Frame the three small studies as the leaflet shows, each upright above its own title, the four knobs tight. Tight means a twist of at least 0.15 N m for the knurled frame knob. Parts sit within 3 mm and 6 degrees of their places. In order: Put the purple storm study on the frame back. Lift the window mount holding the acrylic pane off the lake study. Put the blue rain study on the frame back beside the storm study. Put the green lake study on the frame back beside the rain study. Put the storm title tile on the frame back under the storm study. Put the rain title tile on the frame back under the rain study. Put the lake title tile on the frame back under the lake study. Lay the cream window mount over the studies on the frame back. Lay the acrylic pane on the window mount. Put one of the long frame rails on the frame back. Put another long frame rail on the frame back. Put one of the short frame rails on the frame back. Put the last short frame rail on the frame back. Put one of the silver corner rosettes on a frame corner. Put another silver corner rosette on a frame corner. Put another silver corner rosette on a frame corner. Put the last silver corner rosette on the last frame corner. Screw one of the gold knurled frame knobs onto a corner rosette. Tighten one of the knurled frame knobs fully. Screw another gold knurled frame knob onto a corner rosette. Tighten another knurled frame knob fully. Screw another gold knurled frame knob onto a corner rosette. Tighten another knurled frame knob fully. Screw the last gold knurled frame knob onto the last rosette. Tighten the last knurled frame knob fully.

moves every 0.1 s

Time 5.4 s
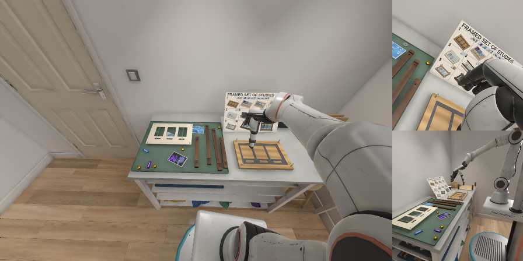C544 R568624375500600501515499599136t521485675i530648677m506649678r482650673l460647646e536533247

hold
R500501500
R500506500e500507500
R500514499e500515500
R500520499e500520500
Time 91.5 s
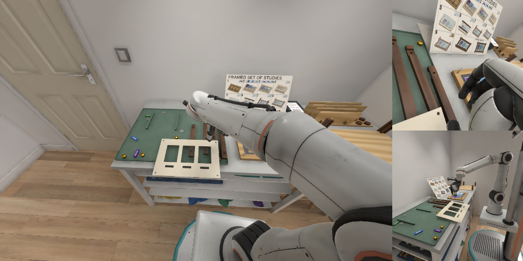C544 R522625369501600502577498564028t523532656i523601658m509562606r486557594l470556585e542532254

R435500494499485502500t500501499
R437499495499485502500
R437500494499486502500t500500498
R436500494499486502500t500500499
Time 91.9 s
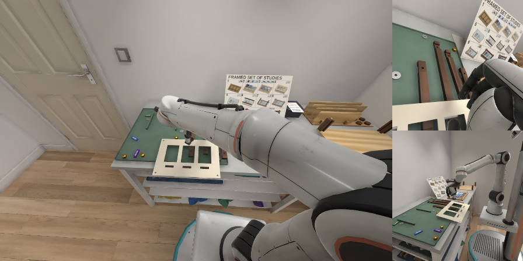C544 R499625367501600502564498577027t523533655i523601657m509562606r486557594l470556585e540532259

R436500494499486502500
R437500494499486502500
R437500494499485502500
R436499494499485502500
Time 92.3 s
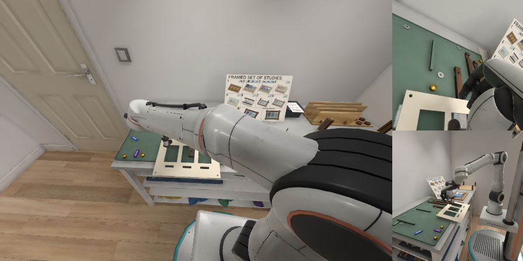C544 R467625364501600501544499590027t523533655i523601657m509562606r486557594l470556585e532533266

R435499494499486502500
R436500495499486502500
R437500495500485502500
R437499494500486502500
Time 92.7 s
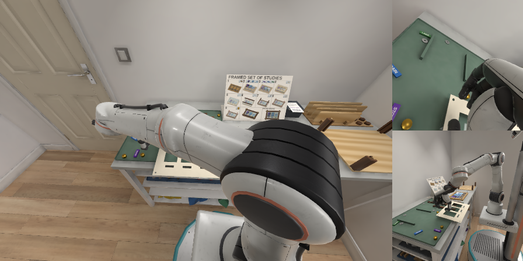C544 R443625362502600500527499596027t523533655i523601657m509562606r486557594l470556585e520535272

R438500494500486502500
R445505495500488502500
R456511496500490502500
R472517498500493502500
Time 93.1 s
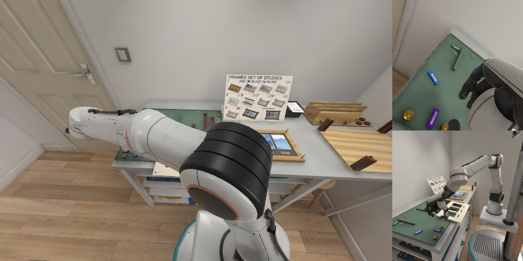C544 R418628360502600500508500600027t523533655i523601657m509562606r486557594l470556585e508540277

R485520499500496502500
R494517500
R499512500
R501506500
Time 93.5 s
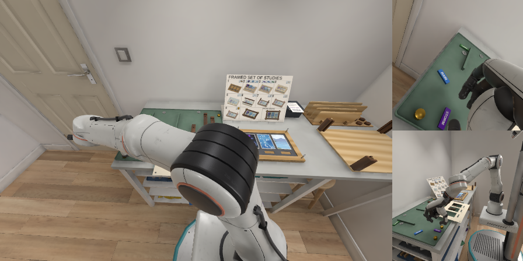C544 R416635360501600500506500600027t523533655i523601657m509562606r486557594l470556585e505542278

hold
hold
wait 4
R502499500
hold
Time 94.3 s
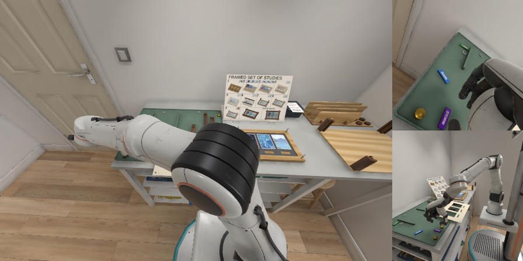C544 R416635360500600500506500600027t523533655i523601657m509562606r486557594l470556585e505542278

R501499500
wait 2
R501489500
R501479500
R501474500
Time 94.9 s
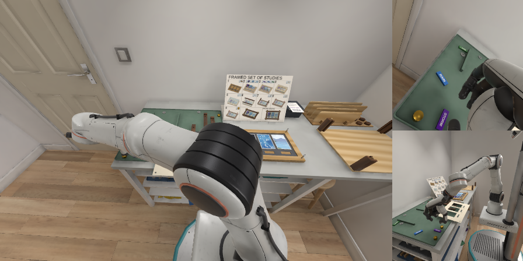C544 R416631360500600500506500600027t523533655i523601657m509562606r486557594l470556585e506541278

R501478499
R501486499
hold
R501499500
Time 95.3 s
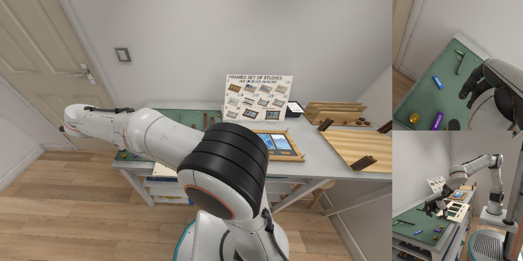C544 R416625360500600500506500600027t523533655i523601657m509562606r486557594l470556585e507541277

hold
hold
Rt501497505i499505507
Rt500485517i497520518
Rt502472521i498536519
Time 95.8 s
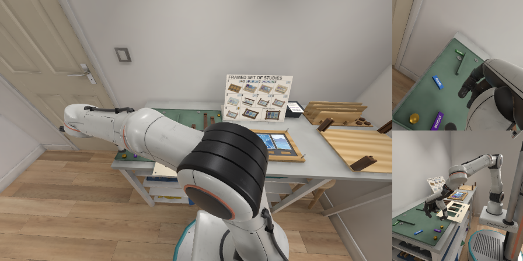C544 R416625360500600500506500600045t524522667i521616672m509562606r486557594l470556585e507541277

Rt498461514i500534511
Rt500470504i502524501
Rt498484499i501510498
Rt498494499
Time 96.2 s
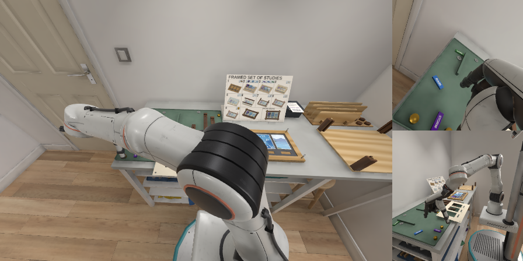C544 R416625360500600500506500600095t523488676i522647677m509562606r486557594l470556585e507541277

Rt498497499
hold
Rt500502501i500501500
R500499500500497500500t500510501i500495500
R500499500500493500500t500516501i500490500
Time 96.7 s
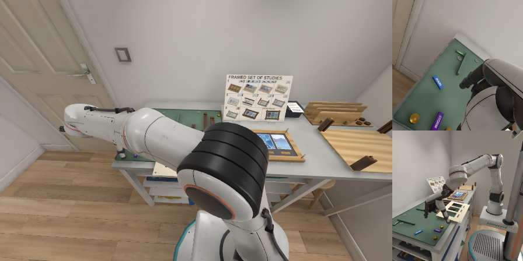C544 R416625360500600500504500600093t521488676i522642678m509562606r486557594l470556585e507541277

R502499501500485500500t500512501i500488500
R502500501499477501500i500488500
R502499502499471501500i500488500
R502499502500469501500t500501498i500488500
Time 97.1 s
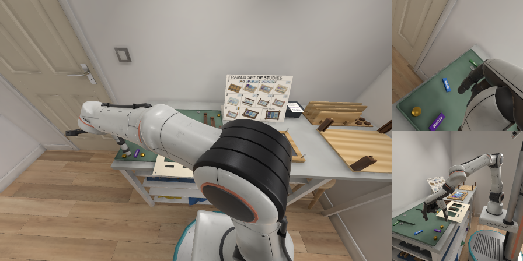C544 R416625361501600499473501596072t522501678i522625678m509562606r486557594l470556585e513538276

R502499502500469501500t500507499i500488500
R502499501499472502500t500509499i500488500
R502498502499475502500t500510500i500488500
R502498502500477502500t500511500i500488500
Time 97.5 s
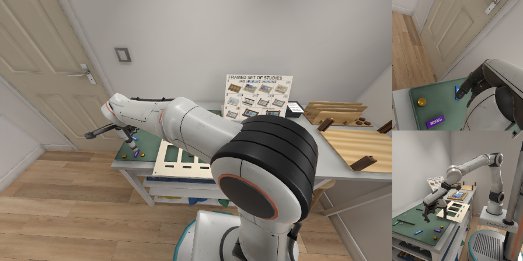C544 R416625362501600500435501576054t522510677i522609678m509562606r486557594l470556585e518537277

R502498502500477501500t500512500i500488500
R502499502499477501500t500511500i500488500
R501499502499477501500t500511500i500488500
R502500502499476501500t500511500i500494500
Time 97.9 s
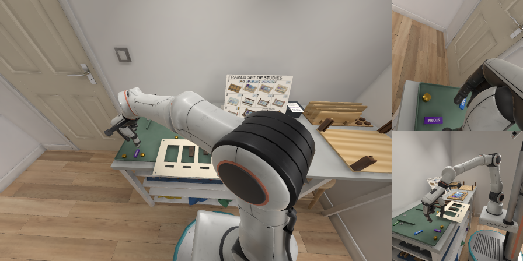C544 R416625362501600501415501553035t522522677i522596678m509562606r486557594l470556585e519537280

R502502502499475502500t500511500i500495500
R501504501498474502500t500512500
R501507501498478501500t500512500
R501510501499484501500t500501499i500497499m500500499
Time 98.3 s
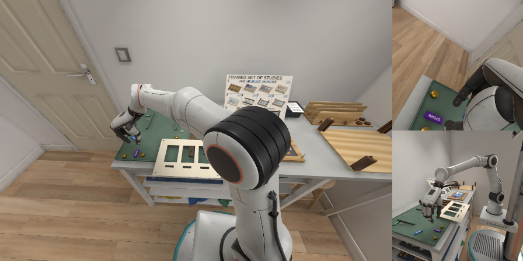C544 R417627363500600501401500515015t522539677i522590678m509562606r486557594l470556585e516540287

R501510500499491500500t500504499i500493498m500500497r500500498l500500498
R501509499499496500500t500503500i499500500m499500500r499500500l500499500
R501505499t500505500i500498500m499500500l500500499
Rt500509498i501494498m500500497r500501497l500500497
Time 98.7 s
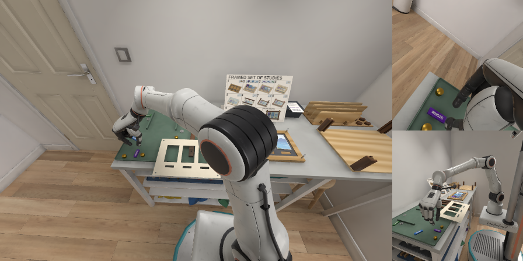C544 R417631363500600500400500506010t522543676i522587678m509562605r486557593l470555584e514542290

Rt500499500i500502500m500500501r500500501l500500501
Rt499499501i499505501
hold
hold
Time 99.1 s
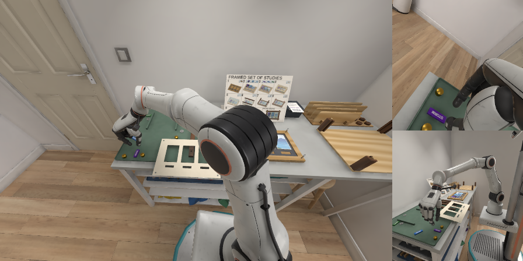C544 R417631363500600500400500506010t521544677i522588678m509562606r486557594l469555585e514542290

R501504498500497500500
R501511497500494500500
R500520497500489500500
R500525497500486500500
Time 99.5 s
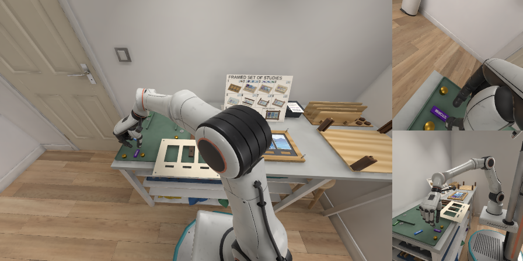C544 R416635363500600500400500497010t521544677i522588678m509562606r486557594l469555585e512544293

R501524497500489500500
R501518498500494501500i500501500
R501512498
R501506499
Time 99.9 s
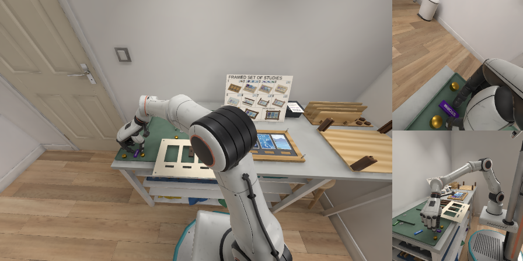C544 R416644362500600500401500486010t521544677i522588678m509562606r486557594l469555585e510547296

R501501499500500500500i500501500
hold
Rt501500500
Rt500504500i500499501
Rt501506500i500497501
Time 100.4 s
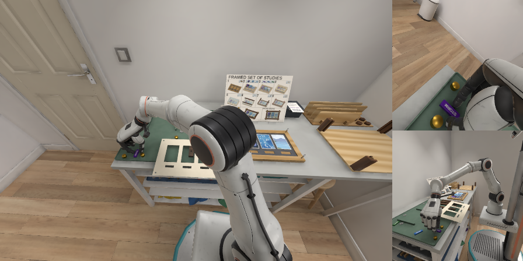C544 R416644362500600500401500486009t521545677i522588678m509562606r486557594l469555585e510547296

Ri500496500
Rt500505500i500493500
Rt500505500i501493500
Rt500505500i501493500
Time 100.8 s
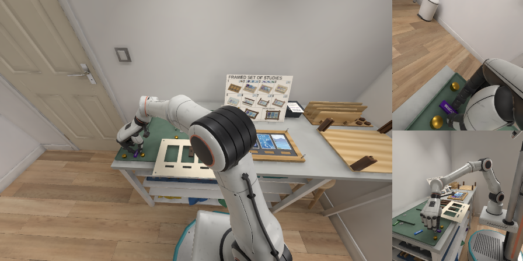C544 R416644362499600500401499486000t522551677i522583679m509562606r486557594l469555585e510547296

Rt500502499i501495498m500500499r500500499l501500499
Rt500505498i501492497m500500497r500501497l501500498
Rt500507497m500499495r500500496l501500496
R502501501t501508498i501493498m500500495r500500496
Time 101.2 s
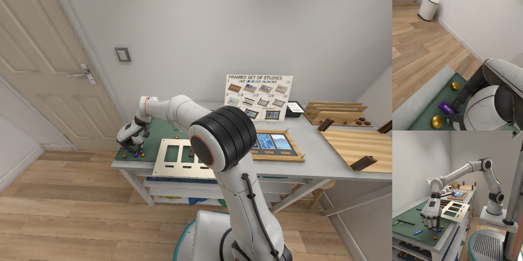C544 R416644362500600500401500486000t521552677i523581678m509562602r486557591l470555582e510547296

R504501503m500500495r500500496l501501496
R506501505m500500496r500501496
R506501505m500500496l500501497
R505501505r500501497l500501498
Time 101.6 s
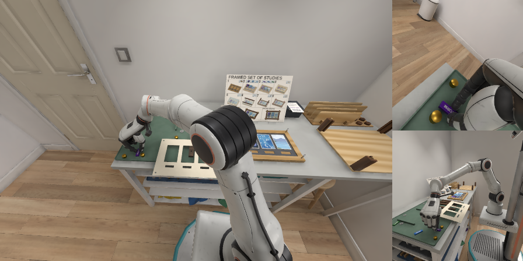C544 R418644364499600500401499486000t522552677i523581678m509562597r486557587l470557578e510547297

R504501504t501505499i501495499r500501499
R503501502t500502500i500498500m500500501l501500501
Rt500499500i500501500r500499502
Rt500499500r500499501
Rt500498499i500502499m500500501
